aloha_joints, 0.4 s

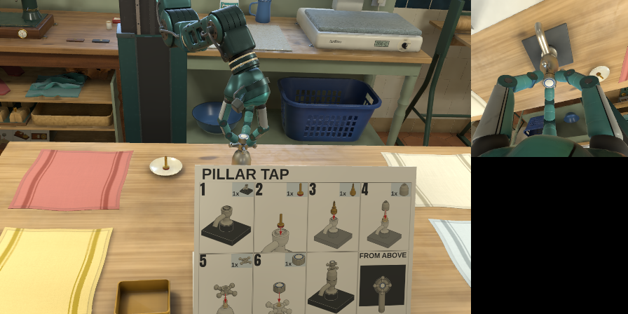R joints -17 33 84 12 -78 163, 579 177 217, -1 0 -100, -82 -58 0, 24, tips 0 -20 152, 17 10 152, -18 10 152. Torso joints 818. Base. Camera 1394 -31 716, -81 19 -55, 19 98 7
[-0.297, 0.568, 1.459, 0.212, -1.362, 2.851, 0.16, 0.000, -0.020, 0.152, 0.017, 0.010, 0.152, -0.018, 0.010, 0.152, 0.818, 0.000, 0.000, 0.000]

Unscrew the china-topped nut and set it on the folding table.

[-0.275, 0.575, 1.441, 0.319, -1.388, 2.687, 0.04, 0.000, -0.011, 0.149, 0.005, 0.003, 0.147, -0.006, 0.003, 0.147, 0.818, 0.000, 0.000, 0.000]
